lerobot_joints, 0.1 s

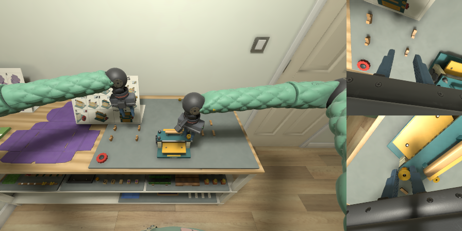R joints 84 42 -99 131 -102 83 -59, 539 -76 129, 0 0 -100, 50 86 0, 23. L joints 80 57 -87 121 83 -88 69, 653 241 171, 0 -1 -100, 8 -100 1, 39. Torso joints 706. Base. Camera 145 3 667, 71 0 -71, 0 -100 0
{"right_j1.pos": 84.1, "right_j2.pos": 41.5, "right_j3.pos": -98.6, "right_j4.pos": 130.9, "right_j5.pos": -101.9, "right_j6.pos": 83.3, "right_j7.pos": -59.3, "right_grip.pos": 21, "left_j1.pos": 80.2, "left_j2.pos": 56.7, "left_j3.pos": -86.6, "left_j4.pos": 121.2, "left_j5.pos": 82.6, "left_j6.pos": -88.3, "left_j7.pos": 69.1, "left_grip.pos": 36, "t1.pos": 705.8, "forward.pos": 0.0, "left.pos": 0.0, "turn_left.pos": 0.0}

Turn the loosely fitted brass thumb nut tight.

{"right_j1.pos": 82.6, "right_j2.pos": 42.0, "right_j3.pos": -96.7, "right_j4.pos": 131.0, "right_j5.pos": -102.2, "right_j6.pos": 84.6, "right_j7.pos": -30.3, "right_grip.pos": 9, "left_j1.pos": 80.2, "left_j2.pos": 56.7, "left_j3.pos": -86.5, "left_j4.pos": 121.2, "left_j5.pos": 82.7, "left_j6.pos": -88.4, "left_j7.pos": 69.1, "left_grip.pos": 36, "t1.pos": 703.7, "forward.pos": 0.0, "left.pos": 0.0, "turn_left.pos": 0.0}
